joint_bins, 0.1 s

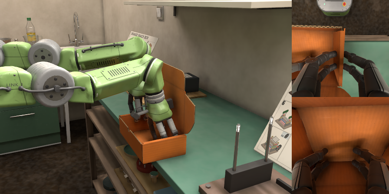R joints -15 2 68 24 27 -99 -43, 597 -70 22, 21 0 -98, 2 100 1, 62, tips 18 -39 147, 18 40 146, -18 39 146, -18 -39 146. L joints -14 8 68 22 41 -120 -37, 567 79 51, 0 0 -100, 2 100 0, 12, tips 18 12 144, 18 -15 145, -18 -15 144, -18 12 144. Torso joints 748. Base. Camera 206 -845 470, 37 87 -32, 92 -39 -1

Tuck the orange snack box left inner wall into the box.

128 128 128 128 128 128 128 96 128 128 128 128 127 127 128 128 128 128 128 128 131 127 129 128 134 129 125 0 128 128 128 128 129 127 128 129 128 128 127 127 128 128 128 128
